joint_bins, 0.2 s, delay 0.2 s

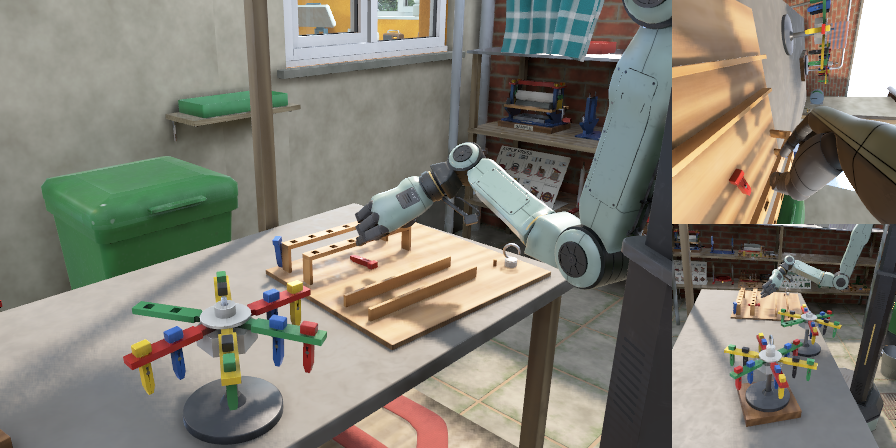R joints -18 5 103 50 -78 -120, 529 319 100, 60 42 -67, -57 82 1, 16, tips 19 31 149, 20 81 150, 8 52 89, -13 48 80. Torso joints 704. Base. Camera -681 539 582, 93 -11 -34, -13 -99 -2

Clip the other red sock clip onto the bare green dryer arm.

130 129 119 132 132 119 35 128 128 128 128 128 128 128 128 128 128 128 128 128 128 128 128
